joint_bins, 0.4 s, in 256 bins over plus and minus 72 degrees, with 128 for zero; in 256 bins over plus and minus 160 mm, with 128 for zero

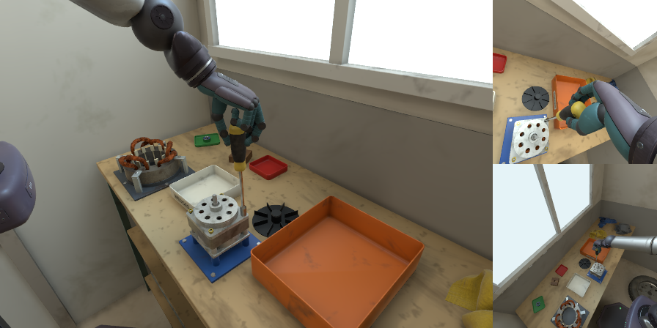R joints 52 22 26 106 -31 20 28, 507 -249 1124, -2 1 -100, 85 -53 -2, 23, tips 14 27 124, 25 65 125, 6 64 125, -10 43 56, -22 42 51. Torso joints 797. Base. Camera 221 -652 1360, 51 69 -51, 78 -62 -5

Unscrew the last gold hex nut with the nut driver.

165 160 176 114 133 153 55 20 128 128 128 128 128 128 128 128 128 128 128 128 128 128 128 128 128 128 128
